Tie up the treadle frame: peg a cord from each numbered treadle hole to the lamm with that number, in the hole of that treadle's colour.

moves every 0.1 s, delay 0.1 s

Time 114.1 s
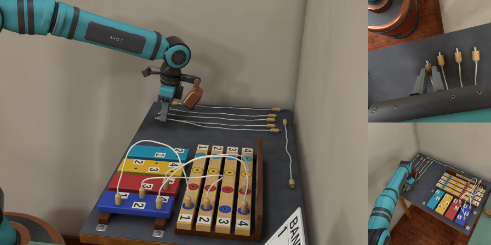C526 R485655580483599503516499599013

R499485500
hold
hold
hold
R499486496499501498500
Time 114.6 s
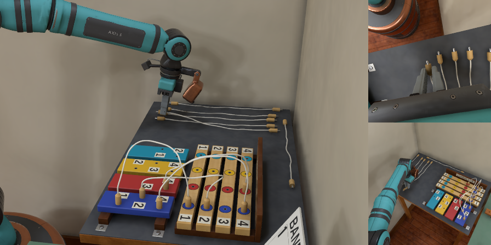C526 R485651580483598503515499599013

R499474492499503495500
R498460480498506490500
R497456469497509486500
R497460457496511483500
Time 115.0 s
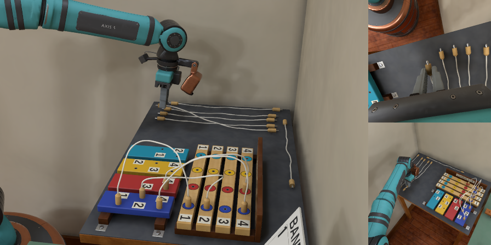C526 R484640574493600502522500598013

R497469449495512482500
R497481441494512482500
R497489437493512482500
R497495434492512482500
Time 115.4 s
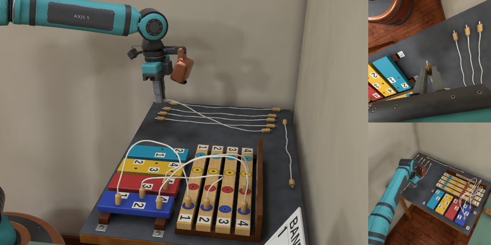C526 R483632554514599495536499593013

R496498433491513482500
R496499433491513483500
R496499433490512483500
R496499432489512484500
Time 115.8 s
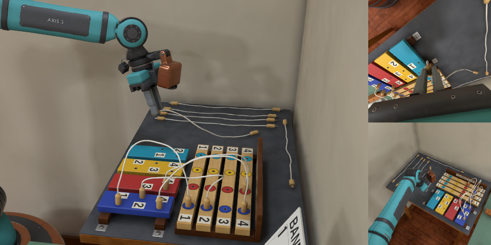C526 R482631530533593482550499587013

R496500432489512484500
R496500431488513484500
R496500431488513485500
R496501432487513485500
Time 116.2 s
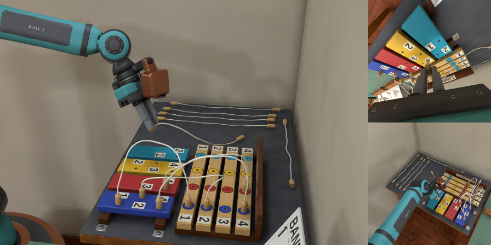C526 R481631509544583466561500579013

R496505434486512486500
R499516442487511487500
R502526453488510489500
R505532470491507492500
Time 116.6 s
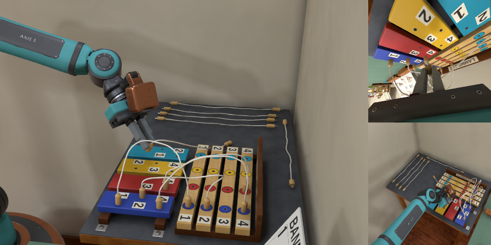C526 R481636485551567446573500568013

R505529483494505495500
R503519493
hold
R499502500
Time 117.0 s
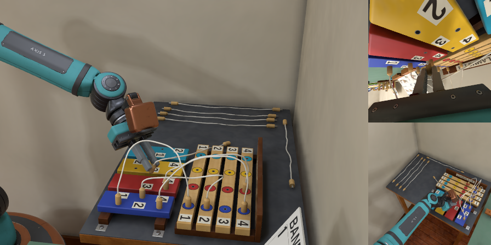C526 R482644480551561440576500565013

hold
hold
R499503501
R498508502
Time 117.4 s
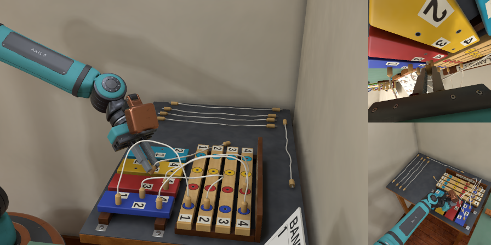C526 R482644480551562440576500565013

R498510502
R499510501
R500507499
R500505498
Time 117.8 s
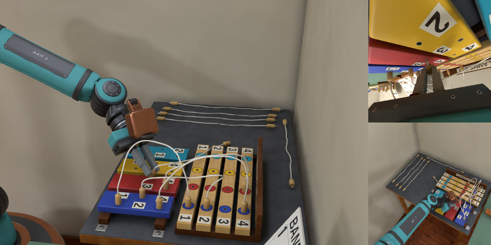C526 R482648481551562440576500565013

R499503500
R498503501
R497503502
R497502503
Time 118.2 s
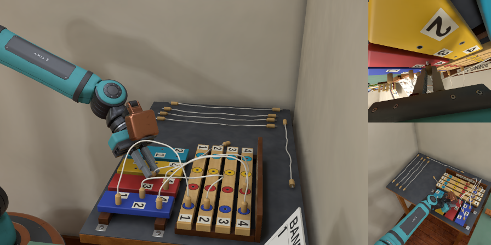C526 R482649481551561440576500565013

R496501504
R495500505
R494500506
R493500507
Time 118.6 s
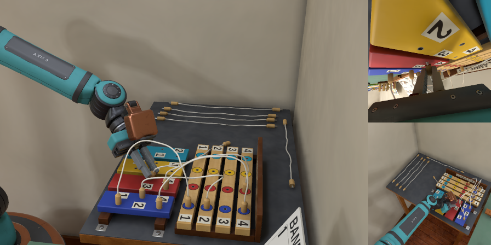C526 R481649482552560439576500565013

R493500507
R494500506
R496500504
R499500501
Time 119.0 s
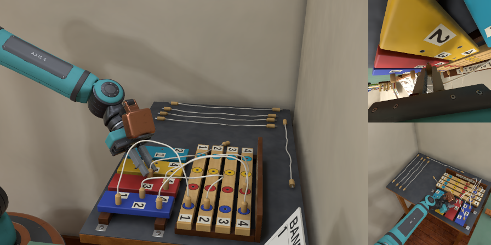C526 R480648483552561440576500565013

hold
hold
hold
hold
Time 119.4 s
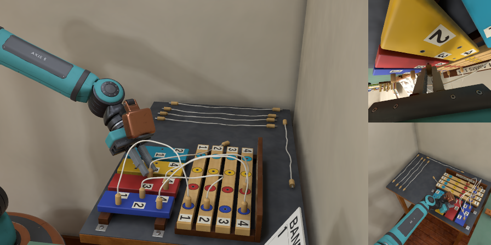C526 R480648483551561440576500565013

R497500502
R496500504
R497500503
R499500501
R500503499
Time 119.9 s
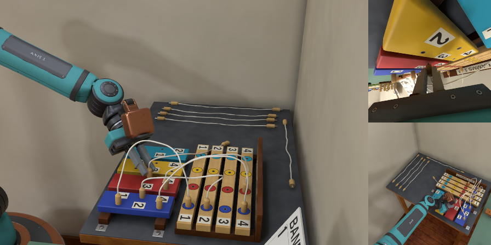C526 R479649484551561440576500565013

R500506499
R500510499
R500511500
R500510500
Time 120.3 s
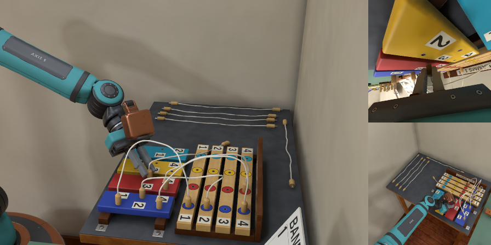C526 R480650484552561439576500565013

hold
hold
hold
R499501500
R499497500
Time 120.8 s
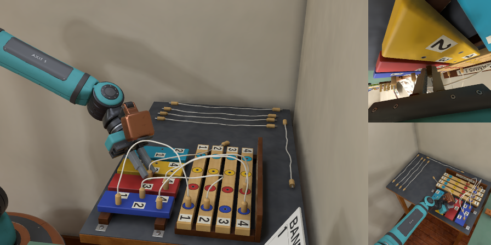C526 R480650484552560439576500565013

R499496500
hold
hold
R499496500500500499510
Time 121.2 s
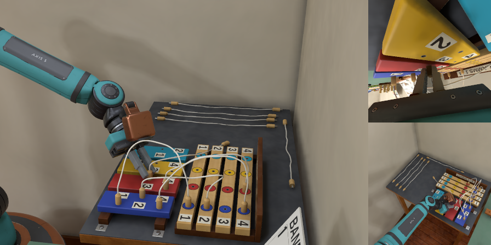C526 R480650484551562440576500565013

R499496500500500499508
hold
hold
R498498501
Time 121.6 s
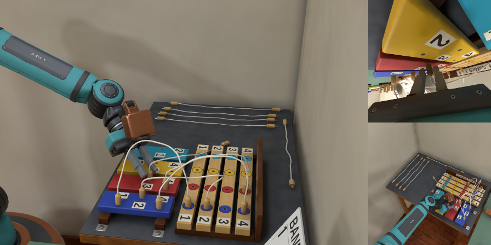C526 R480650484551562440576500565021

R495488505501503502500
R493478510503506503500
R497470516506511505500
R503470521509514506500
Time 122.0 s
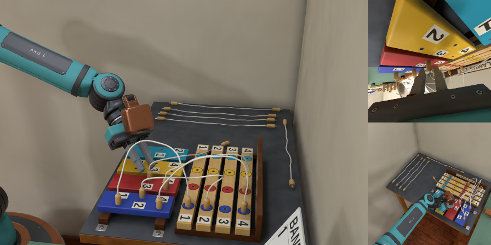C526 R478645486547564439579500561021

R512476523511517507500
R518482524512518507506
R522488523512518507500
R523491524512518506500
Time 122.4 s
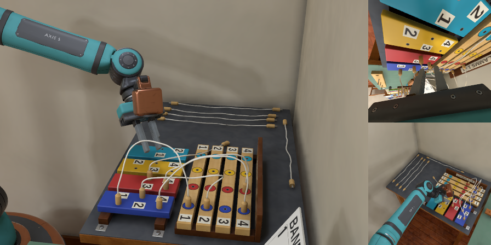C526 R484637495527577442591500542027

R523494524512518505500
R523495524513518504500
R523497524513518503500
R523498524513518502500
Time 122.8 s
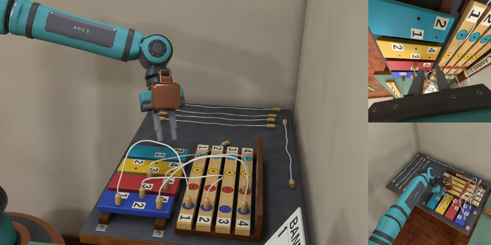C526 R493635503510586450598500520027

R524499525513518502500
R524499525514518501500
R524499525514518500500
R523499525514518499500
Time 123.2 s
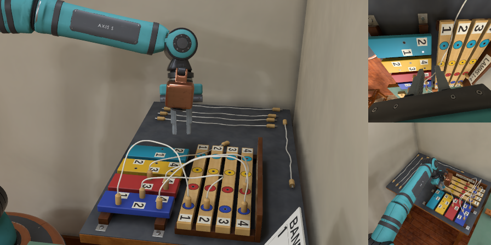C526 R501635511500593462600500500027

R523499525513518499500
R524499525513518498500
R524500525513518497500
R524500525514518496500
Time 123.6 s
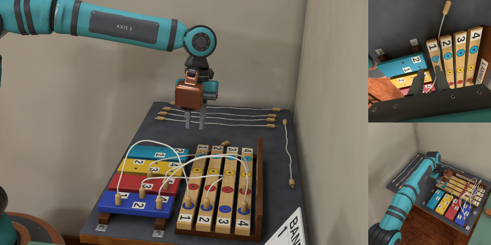C526 R510635520495598479598500478027

R523501525513518496500
R523502525513517495500
R523505525512517494500
R523506524512518493500
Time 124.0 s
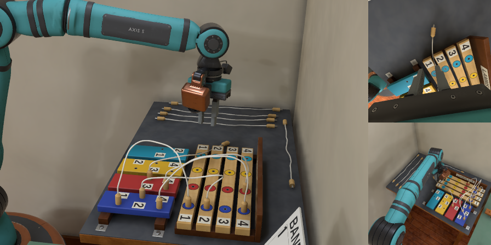C526 R520637530498600497589500454027

R522510523512518493500
R520513521511517493500
R515517516509514493500
R509517510507511494500
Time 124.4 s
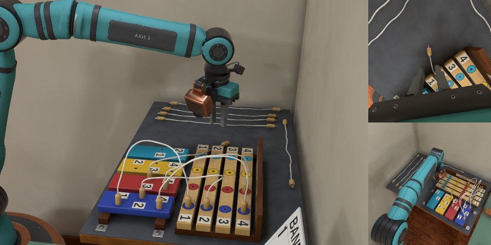C526 R528642537507599510577500437027

R503512505
R500505502502503498500
hold
hold
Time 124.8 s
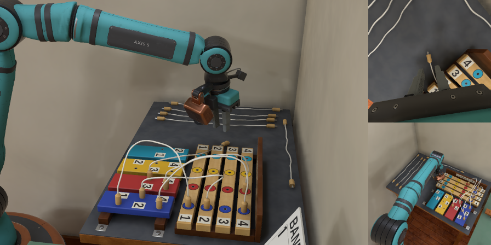C526 R529645539511599513574500432027

hold
R501507502
R504515505
R506524507
R507527508500501500500
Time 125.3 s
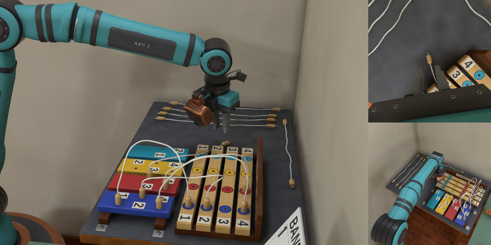C526 R530649540512598513573500432027

R505526507
R503523505
R501517502
R499512500
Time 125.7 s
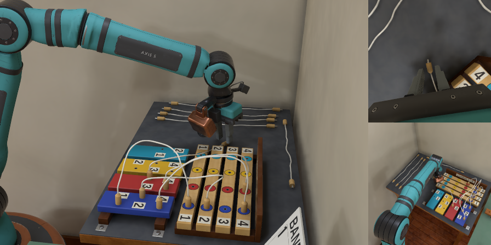C526 R532658542512598513573500432027

R499506500
hold
hold
R499498500500500500473
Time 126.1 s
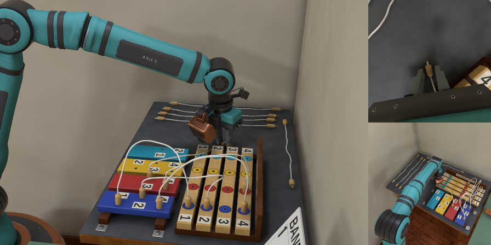C526 R532661542512598513573500431027

hold
hold
hold
R499497501
R499490501
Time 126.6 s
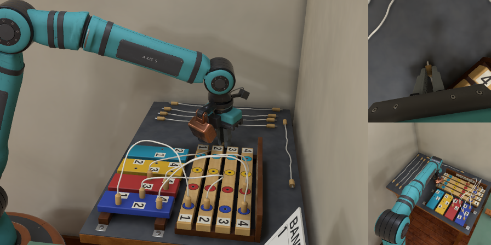C526 R532661542512598513573500431012

R499481500
R499473500
R498471500
R499479501
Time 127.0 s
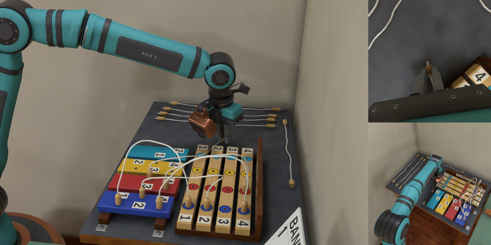C526 R532655542512599513573500432012

hold
R499497500
hold
hold
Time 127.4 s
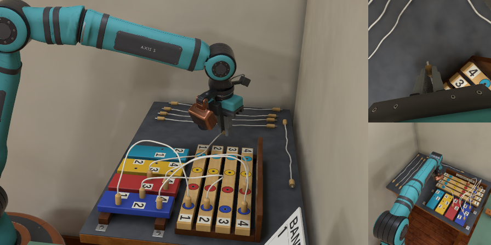C526 R532651542511599513573500432012

hold
R499486497497498502500
R498474492494496504500
R497462483490493508500
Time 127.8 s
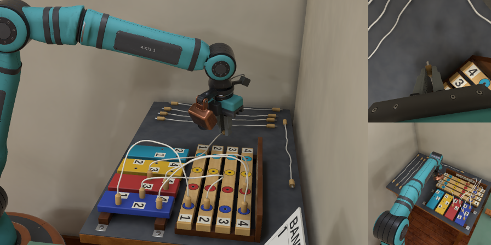C526 R532650541511599512573500432012

R496460473487491510500
R497464464485490512500
R496471458484490512500
R496480453483489512500
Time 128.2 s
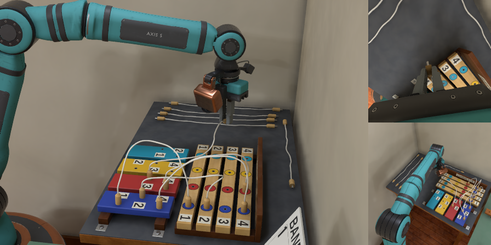C526 R531636531498600496581500441012

R495486450482489511500
R495492448481489510500
R495496446481489510500
R495498445481489509500
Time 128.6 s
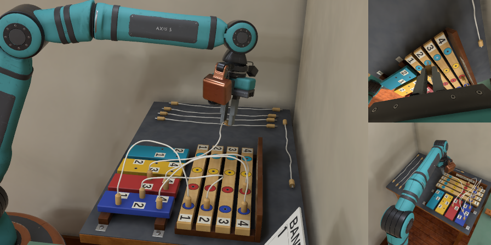C526 R530632516487597477587500451012

R495498444481489509500
R496499444480489508500
R496500444480488507500
R496502444479488506500
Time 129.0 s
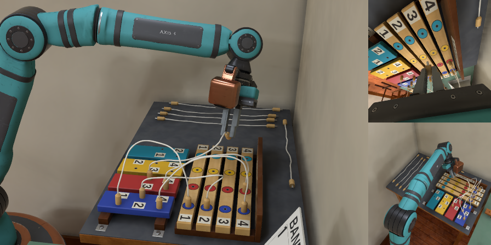C526 R529631496481587454593500463012

R495505446480488506500
R495515451481489505500
R496525458482490504500
R496531470486492502500
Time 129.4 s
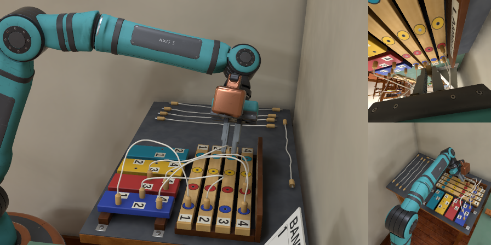C526 R527634475484570431597500478012

R497529482490495501500
R497519492
hold
R499501500500499500500
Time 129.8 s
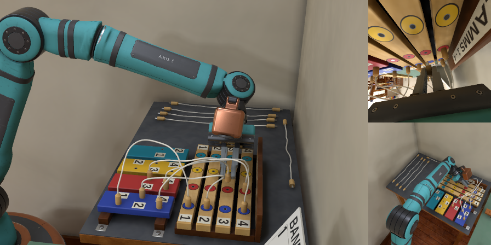C526 R526643468487562422599500483012

hold
hold
R499503502
R499507503
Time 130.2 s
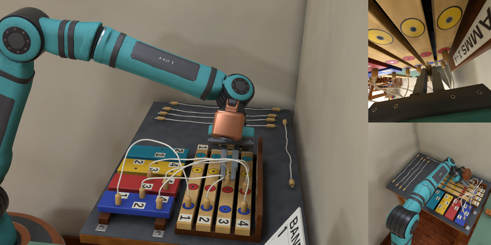C526 R527644468487562422599500484012

R499510503
R499510502
R499507499
R498504498
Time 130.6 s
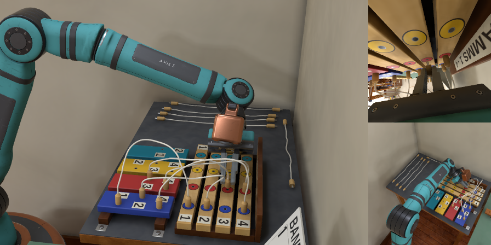C526 R527648469487561422599500484012

R499502499
R499502502
R499502503
R499502503
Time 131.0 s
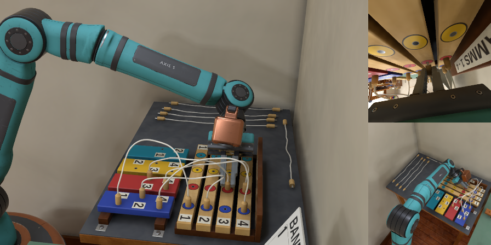C526 R527649469488561422599500484012

R499502504
R500502506
R500502507
R500502507
